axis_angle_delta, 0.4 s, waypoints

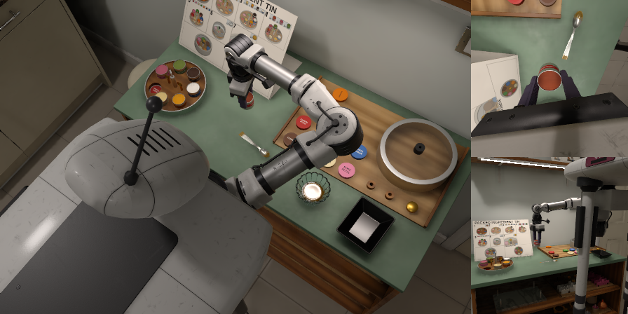R 634 173 145, 0 -1 -100, -96 -27 0, 43. Base. Camera 45 -337 1312, 31 32 -89, 58 -81 -9

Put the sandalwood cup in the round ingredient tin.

position: -4.9 14.4 0.0; rotation: 0.88 0.45 0.16 0.2; gripper: 3.1
base: 0.0 0.0 0.0
